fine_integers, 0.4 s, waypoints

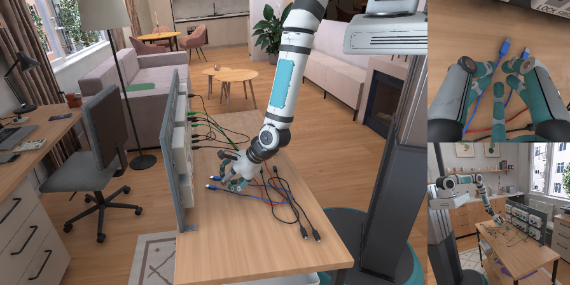R 447 453 858, 62 0 -79, -23 -96 -18, 24, tips 0 -20 147, 20 -6 146, 12 16 147, -12 17 147, -19 -6 146. Base. Camera 108 1088 1410, 45 -75 -48, -88 -47 -9
44674,45280,85829,-28451,4261,-9840,2448,0,-2047,14666,1978,-630,14617,1177,1607,14656,-1186,1651,14690,-1936,-622,14646,0,0,0

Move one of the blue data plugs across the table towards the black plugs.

49713,45176,82512,-28347,3153,-9534,2416,0,-1988,14652,1990,-629,14614,1176,1584,14695,-1189,1660,14687,-1862,-656,14667,-4,-1,-1
